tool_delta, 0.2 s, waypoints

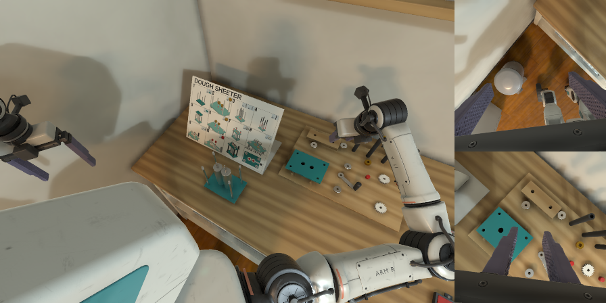R 320 666 463, -2 91 41, 100 1 3, 42. L -523 542 322, 0 100 0, 95 0 30, 128. Base. Camera 890, -8 84 54, 100 10 0

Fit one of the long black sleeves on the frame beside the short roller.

R515547516493500512500 L500499500 B500500500
